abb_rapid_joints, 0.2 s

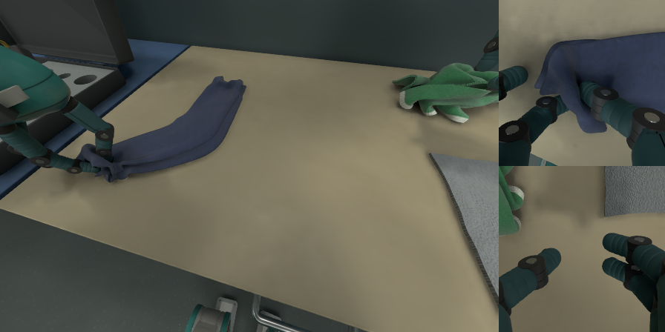R joints 77 63 -64 100 87 -89 -127, 474 -232 278, 0 0 -100, -100 -1 0, 34, tips 0 -26 145, 12 25 147, -12 25 147. L joints 43 87 -61 138 -115 66 15, 277 291 170, 5 -6 -100, 62 -78 8, 20, tips 0 6 146, 12 -51 145, -12 -11 148. Torso joints 479. Base. Head 15 54. Camera 178 18 374, 57 15 -81, 26 -97 0
T_ROB_R: MoveAbsJ [77.1,62.8,-63.9,100.2,86.8,-88.7,-126.9], vmax, fine, tool0;
T_ROB_R: g_MoveTo 34.2;
T_ROB_R: Set_thumb [0.0,-26.3,145.3];
T_ROB_R: Set_index [11.5,25.0,146.5];
T_ROB_R: Set_middle [-11.5,25.0,146.6];
T_ROB_L: MoveAbsJ [42.9,86.7,-61.2,137.8,-114.5,66.5,14.7], vmax, fine, tool0;
T_ROB_L: g_MoveTo 19.7;
T_ROB_L: Set_thumb [0.0,5.7,145.9];
T_ROB_L: Set_index [11.5,-51.4,145.4];
T_ROB_L: Set_middle [-11.5,-10.9,147.9];
Set_torso [478.7];
Set_base [0.0,0.0,0.0];
Set_head [14.9,53.9];

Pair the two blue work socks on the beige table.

T_ROB_R: MoveAbsJ [77.2,62.9,-63.8,100.4,86.8,-88.8,-126.9], vmax, fine, tool0;
T_ROB_R: Set_thumb [0.0,-26.2,145.3];
T_ROB_R: Set_index [11.5,25.8,146.8];
T_ROB_R: Set_middle [-11.5,25.5,146.8];
T_ROB_L: MoveAbsJ [43.5,86.6,-60.5,137.6,-113.5,66.1,15.3], vmax, fine, tool0;
T_ROB_L: g_MoveTo 0.0;
T_ROB_L: Set_thumb [0.0,-8.5,139.0];
T_ROB_L: Set_index [11.5,-38.0,146.3];
T_ROB_L: Set_middle [-11.5,-0.1,142.3];
Set_base [0.0,0.1,0.0];
Set_head [14.9,53.8];
